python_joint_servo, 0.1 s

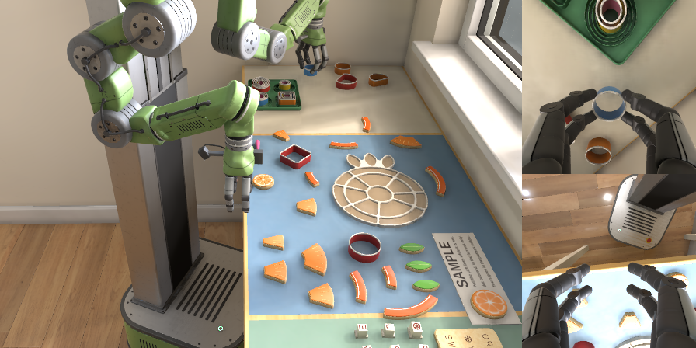R joints -6 -61 54 122 114 155 11, 239 -181 69, 0 0 -100, -33 95 0, 53, tips 18 -34 146, 18 35 146, -18 35 146, -18 -35 147. L joints 79 -10 63 57 125 142 17, 165 615 55, 0 0 -100, -88 48 0, 35, tips 18 25 146, 18 -25 146, -18 -25 146, -18 26 146. Torso joints 687. Base. Camera 621 -1024 825, -29 75 -60, 93 38 2
right.servo_j([-0.098, -1.071, 0.951, 2.136, 1.993, 2.699, 0.188])
right.gripper.move(0.053)
right.move_thumb(0.018, -0.034, 0.146)
right.move_index(0.018, 0.035, 0.146)
right.move_middle(-0.018, 0.035, 0.146)
right.move_ring(-0.018, -0.035, 0.147)
left.servo_j([1.372, -0.180, 1.107, 0.995, 2.173, 2.486, 0.296])
left.gripper.move(0.035)
left.move_thumb(0.018, 0.025, 0.146)
left.move_index(0.018, -0.025, 0.146)
left.move_middle(-0.018, -0.025, 0.146)
left.move_ring(-0.018, 0.026, 0.146)
torso.move(0.687)
base.move(0.000, 0.000, 0.000)

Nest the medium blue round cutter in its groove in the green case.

right.servo_j([-0.096, -1.071, 0.950, 2.137, 1.994, 2.698, 0.187])
right.move_middle(-0.018, 0.034, 0.146)
right.move_ring(-0.018, -0.034, 0.147)
left.servo_j([1.396, -0.331, 1.224, 1.057, 2.128, 2.546, 0.200])
left.gripper.move(0.031)
left.move_thumb(0.018, 0.024, 0.146)
left.move_index(0.018, -0.023, 0.146)
left.move_middle(-0.018, -0.022, 0.146)
left.move_ring(-0.018, 0.024, 0.145)
